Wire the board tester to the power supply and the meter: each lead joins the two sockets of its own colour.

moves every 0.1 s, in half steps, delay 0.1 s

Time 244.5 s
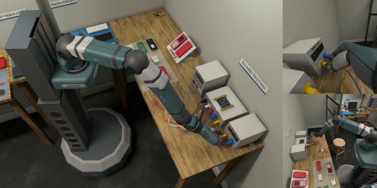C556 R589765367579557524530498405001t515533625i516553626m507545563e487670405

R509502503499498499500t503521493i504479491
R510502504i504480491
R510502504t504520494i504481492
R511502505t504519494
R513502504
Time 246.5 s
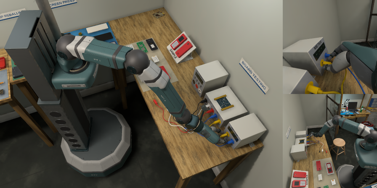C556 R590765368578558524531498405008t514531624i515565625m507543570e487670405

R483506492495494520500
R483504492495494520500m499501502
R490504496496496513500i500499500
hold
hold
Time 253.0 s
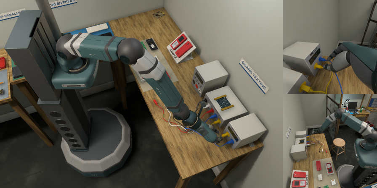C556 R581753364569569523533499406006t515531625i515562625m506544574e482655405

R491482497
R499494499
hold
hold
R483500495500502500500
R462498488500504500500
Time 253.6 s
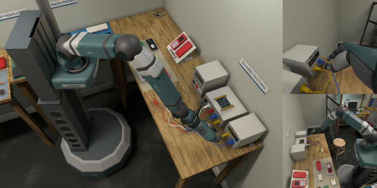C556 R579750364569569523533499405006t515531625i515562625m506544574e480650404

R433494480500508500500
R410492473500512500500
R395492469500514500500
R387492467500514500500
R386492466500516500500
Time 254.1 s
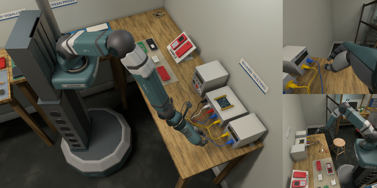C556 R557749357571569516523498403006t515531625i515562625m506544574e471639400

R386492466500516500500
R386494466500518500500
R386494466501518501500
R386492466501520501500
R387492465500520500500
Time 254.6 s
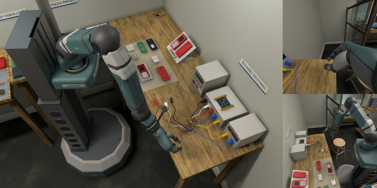C556 R526746348572569504507499400006t515531625i515562625m506544574e459630395

R387492465499520501500
R385494465499522501500
R385492465500524500500
R385492465500524500500
R386492466500524500500
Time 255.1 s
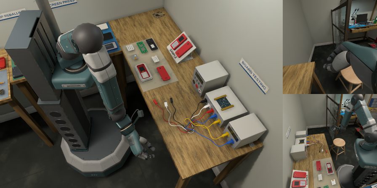C556 R496744338572569489487498401006t515531625i515562625m506544574e446625390

R386494466500526500500
R389494466500526500500
R397494469499524501500
R422494475499518501500
R447496483500512500500
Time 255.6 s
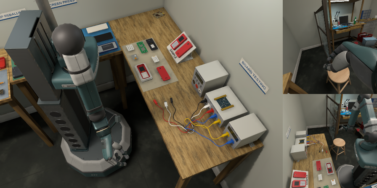C556 R468742330568569473465498406006t515531625i515562625m506544574e433623386

R473498491500506500500
R490500496
hold
R499500499500500500500
hold
B500500505
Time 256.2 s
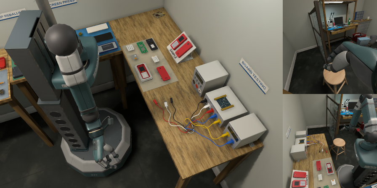C556 R463742328566569471461498408006t515531625i515562625m506544574e432622386

B500500514
B500500526
R501500501 B500500536
B500500545
B500500553
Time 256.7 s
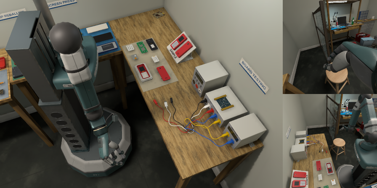C556 R473742334569569476469498405006t515531625i515562625m506544574e437622390

B500500561
B500500567
R501500501 B500500572
B500500576
B500500579
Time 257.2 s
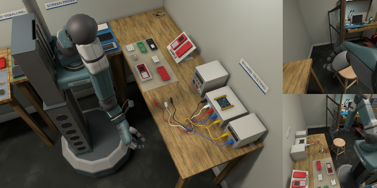C556 R496742356572569494493498400006t515531625i515562625m506544574e449622402

B500500581
B500500581
B500500580
B500500577
B500500573
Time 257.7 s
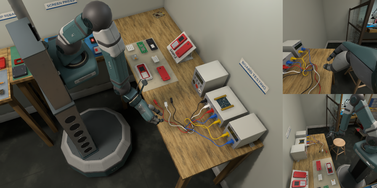C556 R517742390571569515523498403006t515531625i515562625m506544574e458622419

B500500568
B500500562
B500500554
B500500545
R500500500 B500500535
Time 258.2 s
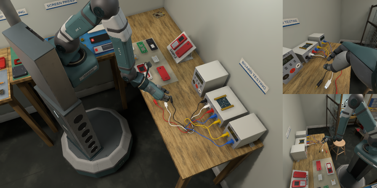C556 R526742419565569531545498411006t515531625i515562625m506544574e461622433

B500500526
R499500499 B500500516
R500500497 B501500507
B511500501
B526500499
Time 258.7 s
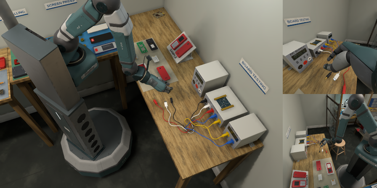C556 R527742428563569536551498414006t515531625i515562625m506544574e463622438

B540500499
B545500499
B541500499
B529500500
hold
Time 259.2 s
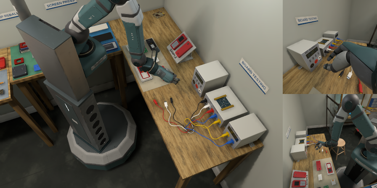C556 R539742445563569536551498414006t515531625i515562625m506544574e475622454

hold
hold
hold
hold
hold
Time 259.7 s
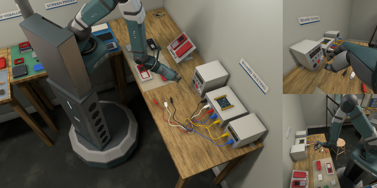C556 R540742445563569536551498414006t515531625i515562625m506544574e475622454

hold
hold
Rt500499499i500501500
R498504496493496499500t500495500i500505500
R496508493483492498500
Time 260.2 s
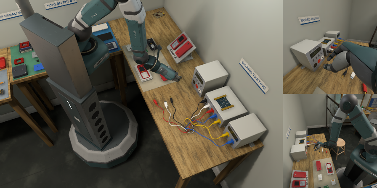C556 R540742445563569535551497414007t515531624i516562625m506544574e475623454

R494516489470486499500
R493522485458482498500
R491524483450478497500
R491524483446480496500
R491524483445482494500
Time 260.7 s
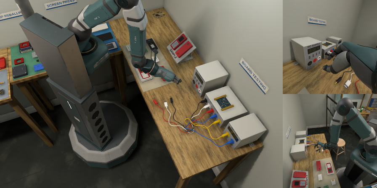C556 R538748441560578519563468429013t515527625i516566625m506544574e482631450

R490524485445484494500
R490522485448484500500
R491516486449486510500
R493510485452484521500
R495506485457484531500
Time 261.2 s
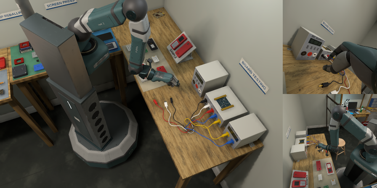C556 R535753436558581489573443463013t515527625i516566625m506544574e486638447

R497508483463482539500
R497514483468482542500
R498526484476480546500
R500534486480480550500
R500534486486478550500
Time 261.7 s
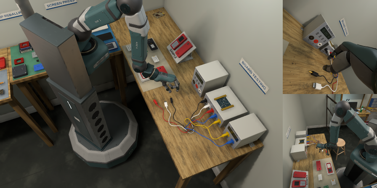C556 R534758430529591470594468493013t515527625i516566625m506544574e481631448

R498532487488478547500
R500526492492482534500
R500516494496488521500
R500508497497494511500
hold
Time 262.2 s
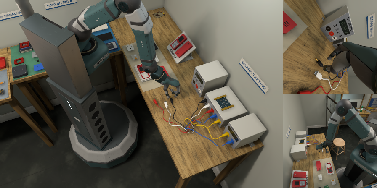C556 R532765428504593464600499509014t515527625i516566625m506544574e480630448

hold
hold
R500506500
R500514500
R500522500
R500526500
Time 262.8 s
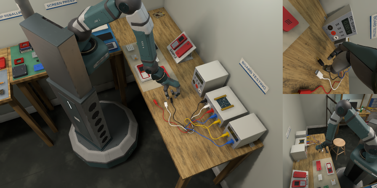C556 R532767427504593464600500510014t515527625i516566625m506544574e481631448

R500526500
R500522500
R500516500
R499510501t500507500i500496500
hold
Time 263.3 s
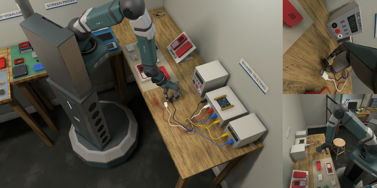C556 R532773427503593464600500510013t515527625i516566625m506544574e485637446

Ri500496500
Rt501507499i500495500
Ri500495500
Rt500505500i500495500
Rt500504500i501494500
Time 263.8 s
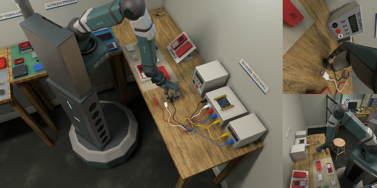C556 R532773428504593464600500510002t515536624i515561626m506544574e485637446

R500502500t501502499i501496499
Rt501504498i501494498m500500497
hold
R500502500501502501500t500507498i501492498m500500497
R499502499504506501500m500500497
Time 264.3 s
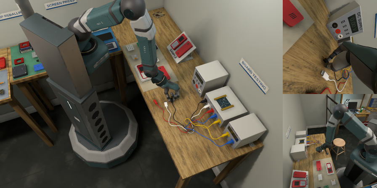C556 R533773428504593464600500510000t515536624i516560626m506544572e485637446

R500500497510512501500m500500497
R500500497518522501500
R500500494523530499500t501506499i501494498m500500497
R500500494527534498500t501505499
R500502494528538496500m500500499
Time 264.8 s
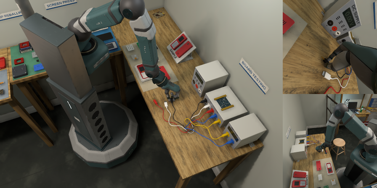C556 R533773427499597476600499494000t515536624i516559626m506544569e484636446

R498502493527540495500i501495499
R497500494527538492500
R497502494525540491500
R497502494525540488500
R497502494524538487500
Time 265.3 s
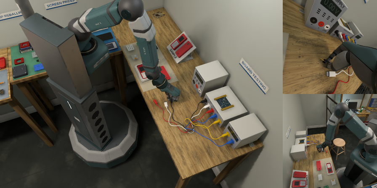C556 R532773427502600504590500456001t514536625i516559626m506544568e483636443

R496502496522538485500
R494502497522538482500
R493502496522538480500
R493504496521536478500t503506498i500494498
R494504497521536475500t503507498
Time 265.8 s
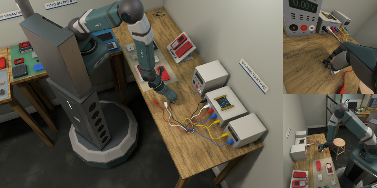C556 R532773427523595521569499427000t514536625i516559626m506544568e483638441

R493506499521534473500i501493498m500500499
R493506499519532471500
R492506500519530468500
R493508502518528464500
R494508500516524463500
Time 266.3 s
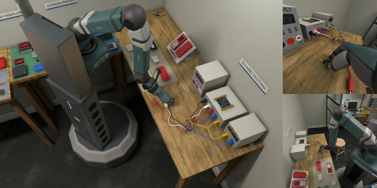C556 R531773427554580526544500410000t515537624i516559626m506544567e487647438

R494508500515522461500
R494508500513518460500
R494508500512516462500
R496506502509510470500
R499504501505506480500
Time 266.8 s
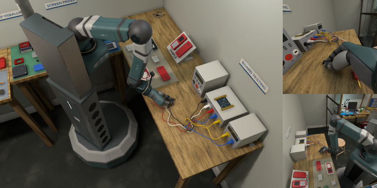C556 R531774427581553523528500404000t516537624i516559626m506544567e492663435

R499504501503502489500
hold
R500502500500500500500
hold
Rt501508498i501491497
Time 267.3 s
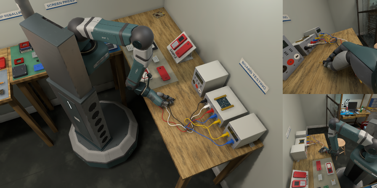C556 R531774427585547523526500403000t516537624i516559626m506544567e493665435

Rt502515495i502484494
Rt503522492i504478491m500500499
R500494503i504478491m500501498
R500482503m500500497
R500464500t505517493i493481491m500500497
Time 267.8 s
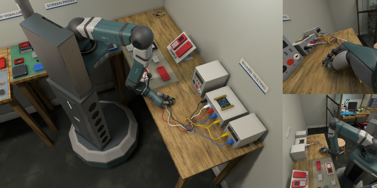C556 R531773427585547523526500403000t513541623i528554625m506545565e492664435

R500454500t502506498i493497499m500500498
R500460500t503504498i495497498
R501476501t503492505i495507504m500499511
Rt505493505i497505504
Ri498504503
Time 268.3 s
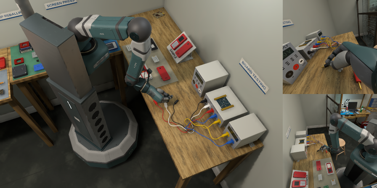C556 R531764427585547523526500403000t509548621i518548623m506543568e490655436

R500500500t507497501i499502500m500500502
R501498499497498503500t507495501i499504500m500500501
R501498499493496510500t507487502i499512502
R506498497486492520500t506481502i498522503
R508498494482486530500t506480502i499522502
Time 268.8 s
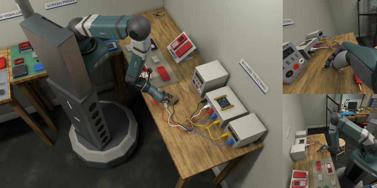C556 R531764426582552523528498404000t508543622i518548625m506543574e489652436

R510496496478482537500t503487501i499514500
R511496494477478539500i500505499
R511496494477476539500t501499500
R513496493478474537500t501500500
R514498494478472537500i499501500
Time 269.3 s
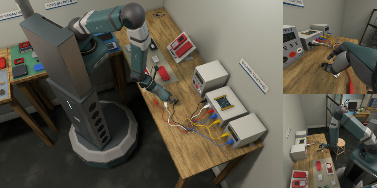C556 R533765425555580522547492412014t514526624i516567626m506543574e482638439

R513498495481470537500
R514498494482468536500
R513500495484468534500i499500500
R510500496488474527500
R506500497492482517500
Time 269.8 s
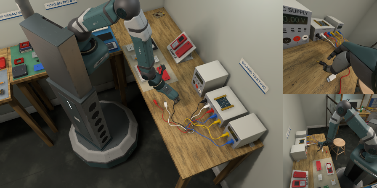C556 R535765423523596518570496429014t514526624i515568626m506543574e479632442

R504500498496490510500
hold
hold
hold
R503506503
